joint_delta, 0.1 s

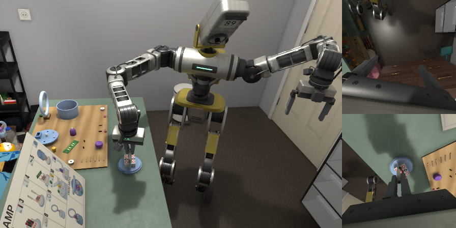R joints 85 30 -84 63 -91 102 -155, 527 -217 122, -20 -4 -98, 16 -99 0, 11. L joints -3 123 16 100 124 -95 17, 357 401 333, 0 0 -100, 0 100 0, 110. Torso joints 348. Base. Camera 1208 40 798, -82 -13 -56, -22 97 9

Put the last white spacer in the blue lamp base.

R487499496497494485497489 B500500500
